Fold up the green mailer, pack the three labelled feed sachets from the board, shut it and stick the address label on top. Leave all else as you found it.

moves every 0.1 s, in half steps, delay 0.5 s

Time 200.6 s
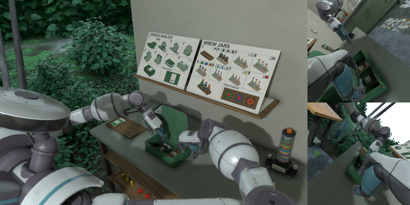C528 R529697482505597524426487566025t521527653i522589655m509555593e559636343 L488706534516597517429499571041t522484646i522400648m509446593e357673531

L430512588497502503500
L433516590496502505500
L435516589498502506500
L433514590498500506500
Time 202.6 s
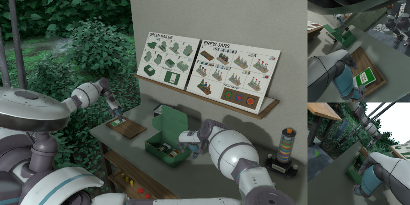C528 R529697482505597523426488566025t521527653i522589655m509555593e559636343 L419721615509599506432501573041t522484646i522400648m509446593e355662534

L502502501
hold
hold
L500506500t500499497i500502497
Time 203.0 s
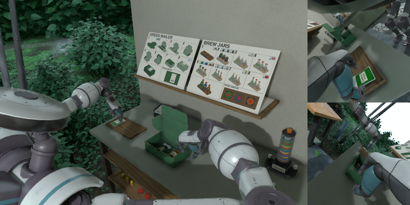C528 R528697482505597524426488566025t521527653i522589655m509555593e559636343 L419721615508599507432500573041t522484646i522400648m509446593e355662534

L500514500t502495491i502505491
L500518500
L503518500t502496492i502504492
L501518498t500496494i501504495
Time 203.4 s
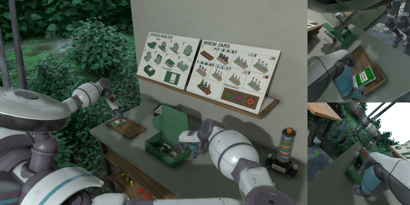C528 R529697482505597523426488566025t521527653i522589655m509555593e559636344 L419721615508599507432500573041t522484646i522400648m509446593e356662534

L501518498t500496496i501504497
L500518500t500495500i500505499m500500499
L501520498t500501501i500501500m499500500
L502524501t500501501
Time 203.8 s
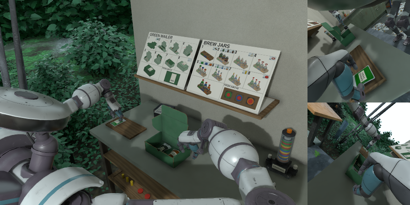C528 R529697482505597523426488566025t521527653i522589655m509555593e559636344 L419723615508599508432500573034t524479639i523405640m509446593e356663534

L503526503t500500499m500500501
L503518503
L500512500i500503500
Lt501497499i501505500m500500497
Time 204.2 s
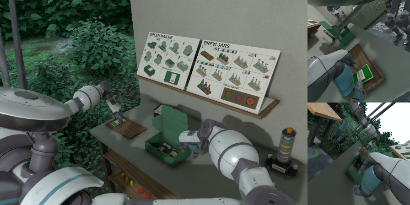C528 R529697482505597524426488566025t521527653i522589655m509555593e559636344 L419727615508599507432500573026t524474633i525410635m509446592e357664534

Li500503500m500501496
Li500501501m500501496
Lt500497500i500502501m500500496
L499508502t500495499i500504500m500500496
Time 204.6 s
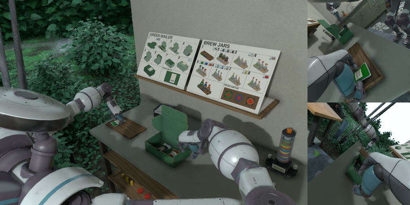C528 R529697482505597524426488566025t521527653i522589655m509555593e559636344 L420730615508599507432500573026t524474634i525411634m508446593e360665533

L499506502t500495499i500505500m500500496
Lt500495499m500500496
Lt500495499i500505500m500500496
Lm500500496
